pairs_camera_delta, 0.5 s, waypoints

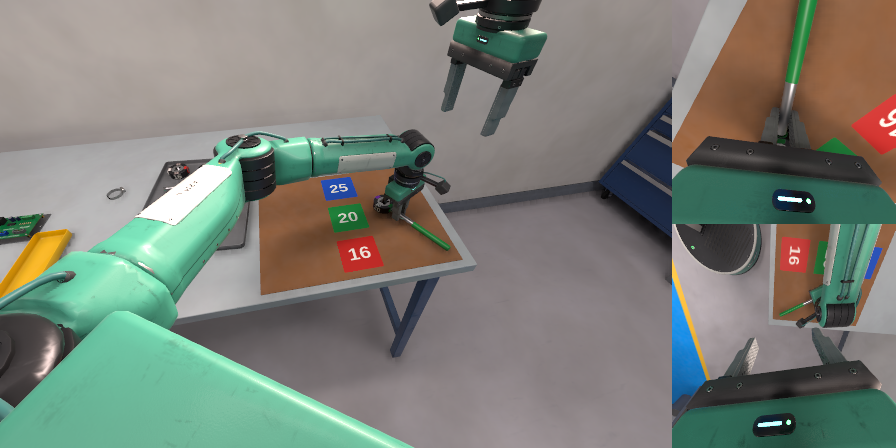R 213 -176 454, 0 68 74, -45 -66 60, 80. L 178 -29 797, 0 67 74, -74 50 -45, 15. Camera 581, 0 -68 -74

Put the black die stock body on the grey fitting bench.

R: position x=+0 y=+0 z=+0 | L: position x=+0 y=-16 z=-19 rotation rx=-0.1 ry=+0.0 rz=+0.0 grip=+21
